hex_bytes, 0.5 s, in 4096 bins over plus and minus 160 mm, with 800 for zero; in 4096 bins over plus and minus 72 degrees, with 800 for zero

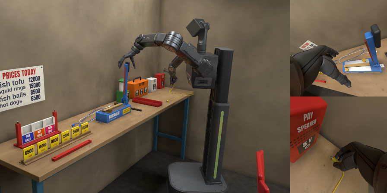R 288 568 2637, -15 99 -7, 52 14 85, 7, tips 12 30 104, 20 51 105, 4 49 105, -9 36 47, -18 35 43. L -109 274 1768, 0 100 0, 100 0 0, 81, tips 13 10 103, 18 -89 104, 3 -90 105, -11 -90 102, -24 -88 86. Base. Camera 627, 1 26 97, 100 -4 0

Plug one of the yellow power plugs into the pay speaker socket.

9A77CE8A98137CB78DFFF800800800800800800800800800800800800800800800800800800800800800000800800800800800800800800800800800800800800800800800800
